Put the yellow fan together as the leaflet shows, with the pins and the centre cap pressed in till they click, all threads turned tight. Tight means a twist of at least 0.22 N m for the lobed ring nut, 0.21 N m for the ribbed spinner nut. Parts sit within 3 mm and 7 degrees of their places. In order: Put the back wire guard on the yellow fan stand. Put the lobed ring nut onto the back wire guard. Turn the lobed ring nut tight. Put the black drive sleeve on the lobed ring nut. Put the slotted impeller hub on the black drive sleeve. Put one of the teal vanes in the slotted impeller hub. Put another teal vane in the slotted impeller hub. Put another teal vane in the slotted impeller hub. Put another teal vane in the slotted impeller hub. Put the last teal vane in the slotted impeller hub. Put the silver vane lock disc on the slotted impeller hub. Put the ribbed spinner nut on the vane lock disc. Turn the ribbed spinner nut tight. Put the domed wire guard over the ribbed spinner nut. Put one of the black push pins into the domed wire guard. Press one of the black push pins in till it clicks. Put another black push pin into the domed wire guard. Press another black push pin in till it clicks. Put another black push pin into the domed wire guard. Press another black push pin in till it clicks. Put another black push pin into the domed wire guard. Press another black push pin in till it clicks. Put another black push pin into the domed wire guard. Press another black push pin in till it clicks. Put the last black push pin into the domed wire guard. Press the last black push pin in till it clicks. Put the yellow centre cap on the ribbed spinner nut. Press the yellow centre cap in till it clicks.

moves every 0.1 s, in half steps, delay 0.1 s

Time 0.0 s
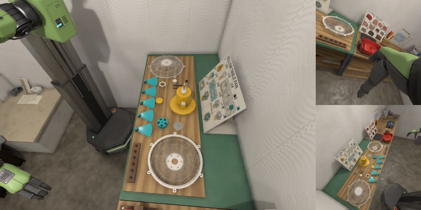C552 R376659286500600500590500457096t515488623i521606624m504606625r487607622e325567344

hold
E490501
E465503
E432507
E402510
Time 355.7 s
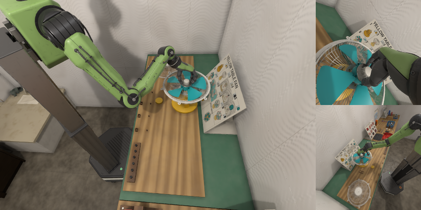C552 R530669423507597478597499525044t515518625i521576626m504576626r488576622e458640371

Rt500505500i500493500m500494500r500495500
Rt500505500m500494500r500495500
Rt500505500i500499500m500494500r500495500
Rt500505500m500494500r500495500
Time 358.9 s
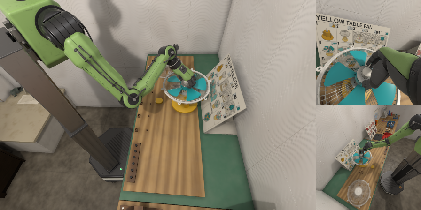C552 R531669422509597524581508442052t513513624i521580626m504580625r488578621e459640370

Rt501500500
R499490502
R499470502498502499500m500499500
R499466488496498496500
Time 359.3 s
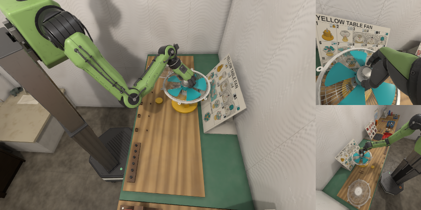C552 R530667422509597524581507442053t514513624i521580626m504581625r488581621e459640370

R498480468489488490500
R497492452485478486500
R497494447481474484500
R496496449480474486500
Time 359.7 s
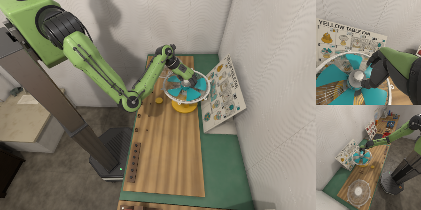C552 R531663417513597518585498448052t514513624i521580626m504580625r488581621e460637362

R498498454479474488500
R499500457479474489500
R496500458478474491500
R496506462477472493500
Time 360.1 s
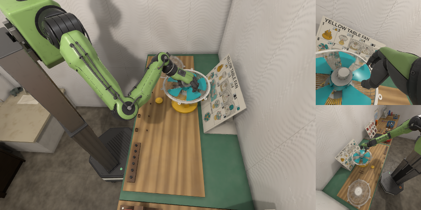C552 R530663406520598507593483467052t514513624i521580626m504580625r488581621e459630347

R496514471480470495500
R498528486488468496500
R500540500494468499500
R494536508498470499500
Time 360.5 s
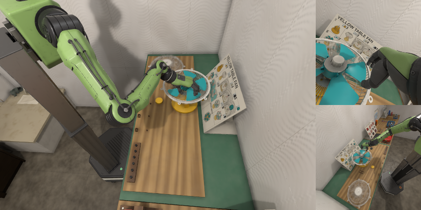C552 R530667399524597499597476494052t514513624i521580626m504580625r488581621e458622336

R482522513500476500500
R476508517502480501500
R476502517502486501500
R479500514500488500500
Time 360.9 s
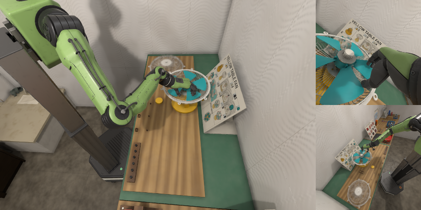C552 R527671402524597503596476511052t514513624i521580626m504580625r488581621e456620333

R484500514500490500500t501500501
R485500513500492500500
R486500511500494500500
R489500508500496500500t504497500
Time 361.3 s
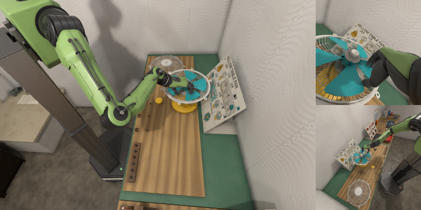C552 R524671404524597504595476517049t512516624i521580626m504580625r488581621e455620332

R495500506t504495500
Rt505493500
Rt506492501
Rt506491501
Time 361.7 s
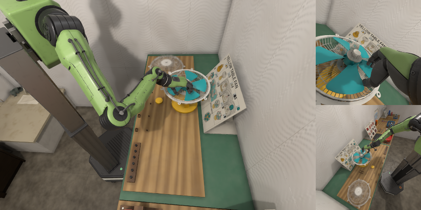C552 R523671405524597505595476520047t512518624i521580626m504580625r488581621e454620332

R498500504t506491501
R496500507502500501500t506491500
R496498507500498500500
R496498507500498500500
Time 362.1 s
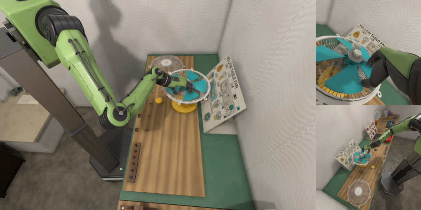C552 R522671406524597505595476520051t515514625i521580626m504580625r488581621e454621332

R499498506t503493500
hold
hold
R506496496500506500500
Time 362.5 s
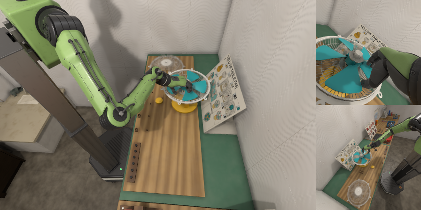C552 R522671406524597505595476521052t515513624i521580626m504580625r488581621e454621332

R512494490500510500500
R513484487500516500500t503495500
R511472487500522500500
R507466490500526500500t500501500
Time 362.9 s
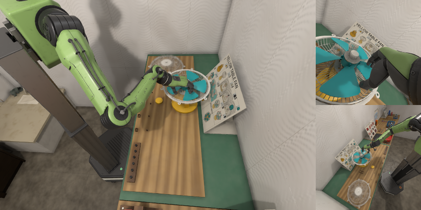C552 R524670405524597504596476515057t518508624i521580626m504580625r488581621e455621332

R504466493500524500500t497504500
R501472494500518500500t497505500
R500480496500512500500t497504500
R501490498500506500500
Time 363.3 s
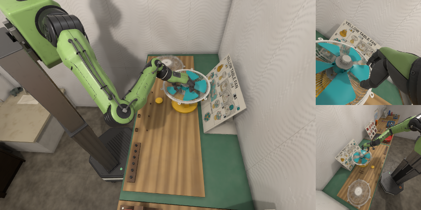C552 R525663403524597500597476498054t516511624i521580626m504580625r488581621e457621335

hold
Rt500501500
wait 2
Rt500498501i499504501m500496499r500499500
Rt500490501i498513501m501482489r500487496
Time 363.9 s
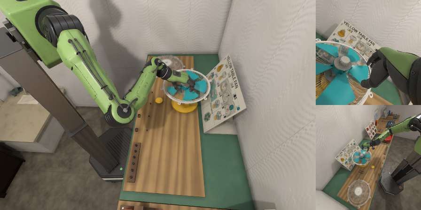C552 R525662403524597499597476496052t515513624i521580626m504580625r488581621e458621335

Rt500481500i495520499m501469471r501469480
Rt500479498i495520497m502469457r502461457
Rt500484497i496513497m501483464r502473454
Rm501494478
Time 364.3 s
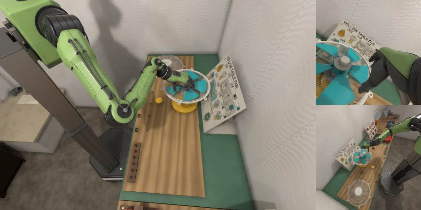C552 R525662403524597499597476496065t515493624i517602625m505546589r489544591e458621335

hold
Ri500501500m500499496r500500494
Rr500501496
R500496500t500514502i500486502
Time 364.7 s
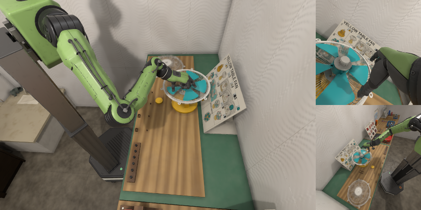C552 R525662402524597499597476496072t515488623i515606624m506544575r490540568e458621335

R500484500497498496500t501517499i500488502
R497472501496496496500t500517496i500489501
R497462501492494494500t500513489i500490492
R499460502493494492500t501512485i500489488
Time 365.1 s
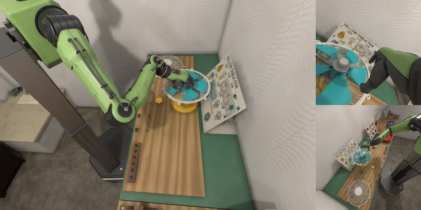C552 R525658402527596498596473499047t515506621i515592626m506543574r490540567e459619334

R499468502495496493500t501511487i501488483
R500482500497496496500t501513492i501490488
R500492500498498499500i501490494
Rt500505499i501491498
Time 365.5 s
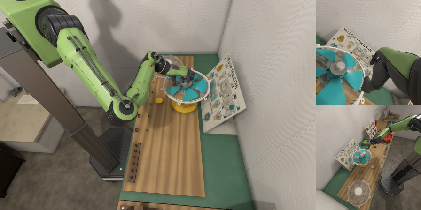C552 R525652402531595495595469503027t516519607i516578609m506543574r490540566e462615333

Rt500501500i500495500
R499500502500500500500t500499500i500497500
hold
B500500506
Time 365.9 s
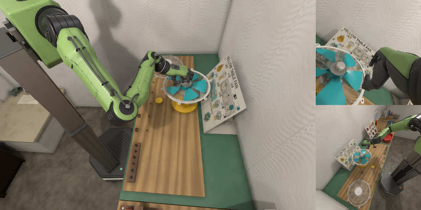C552 R525652403531595495595469503018t517523606i517569608m506543574r490540566e462615333

Rt500503499i501495498m500500499r500500499 B500500517
R500500500t500502500i500499500m500501500 B500500531
R501500503t501504499i501496499m500500499 B500500542
Rt501500501i500502501m500500501 B500500552
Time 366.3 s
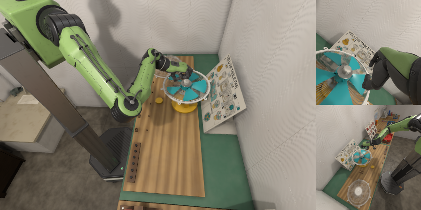C552 R524652412531595497595469509015t517525606i517567607m506544574r490540566e465615337

R500498504 B500500561
B500500569
B500500574
R499500502 B500500577
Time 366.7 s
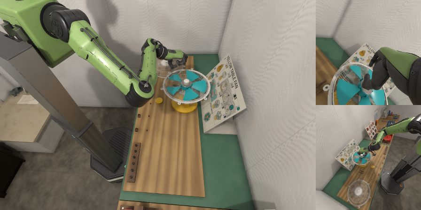C552 R521652436531595502592469524016t518525607i517568608m506543574r490540566e475615355

B500500579
R499500501 B500500579
B500500575
B500500571
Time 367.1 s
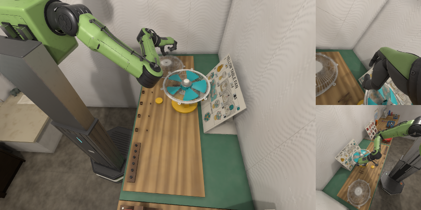C552 R508652474529595510583470547016t518525607i517568608m506543574r490540566e484616380

B500500564
R499500498 B500500556
B500500546
R501500497 B500500535
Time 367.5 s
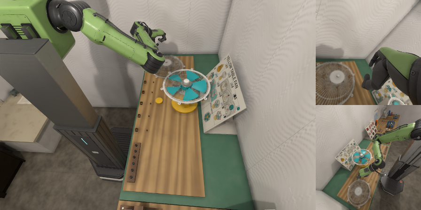C552 R493652497527595515573470561016t518525607i517568608m506543574r490540566e486616402

B500500523
B501500511
R501500497 B506500502
B518500499
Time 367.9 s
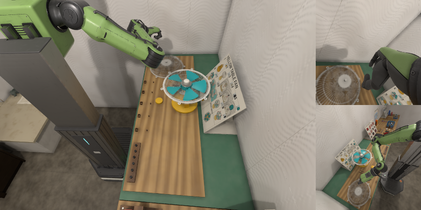C552 R487652504526595516569469565016t518525607i517568608m506543574r490540566e487615410

B533500499
B546500500
B555500501
B560500501
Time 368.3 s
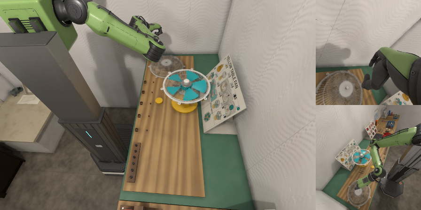C552 R488652515526595517569469565016t518525607i517568608m506543574r490540566e488615422

B560500500
B555500500
B546500500
B535500500
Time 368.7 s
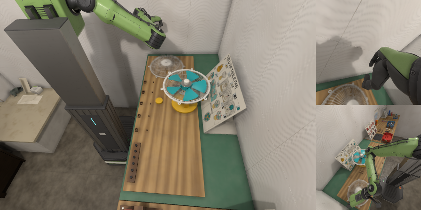C552 R490653544526595516569470565016t518525607i517568608m506543574r490540566e489615447

B521500500
B508500498
B500500489
B499500475
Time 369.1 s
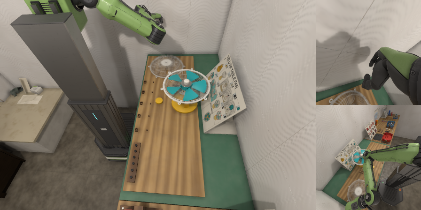C552 R490653552527595516569470565016t518525607i517568608m506543575r490540566e489615458

R500498496 B500500459
R502500499 B500500446
B500500436
R501500497 B500500430
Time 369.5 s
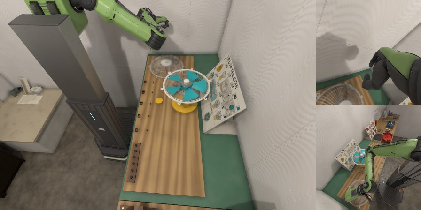C552 R502652535529595513577469556016t518525607i517568608m506543575r490540566e489614445

B500500426
B500500425
B500500428
B500500434
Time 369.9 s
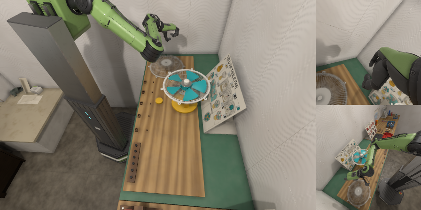C552 R516652508530595507586469540016t518525607i517568608m506543575r490540566e486614420

B500500443
B500500455
B500500468
R500500503 B500500483
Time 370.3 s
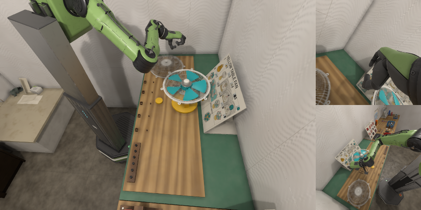C552 R524652482531595502592469523016t518525607i517568608m506543574r490540566e478614402

R499500504
R501500506
R499498504
hold
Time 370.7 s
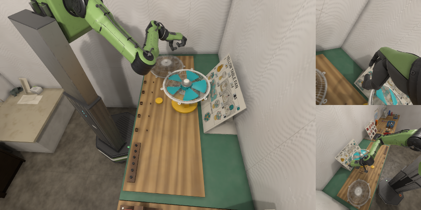C552 R524652479531595501593469522016t518525607i517568608m506543575r490540566e477614399

hold
hold
R500500500
hold
